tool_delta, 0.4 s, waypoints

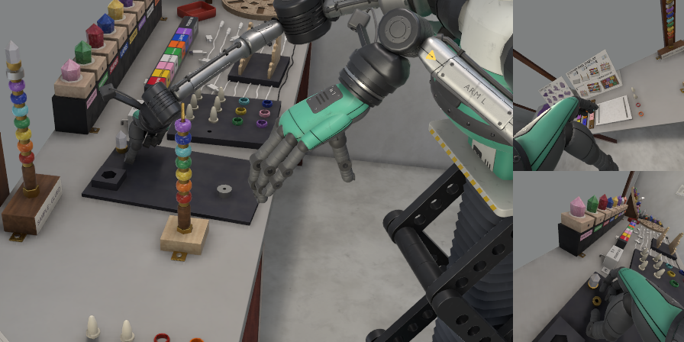R -230 923 1463, -35 94 0, -1 0 100, 20, tips 17 22 107, 17 71 108, 7 44 74, -10 41 65, -21 39 59. L 79 577 868, 0 100 0, 97 0 23, 96, tips 15 12 123, 21 -106 124, 4 -106 125, -13 -107 122, -28 -104 102. Base. Camera 1751, 2 55 84, 100 -4 0

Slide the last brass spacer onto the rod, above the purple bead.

R501501501t500500500i500500500m500500499r500500500l500500500 L500500500 B500500500
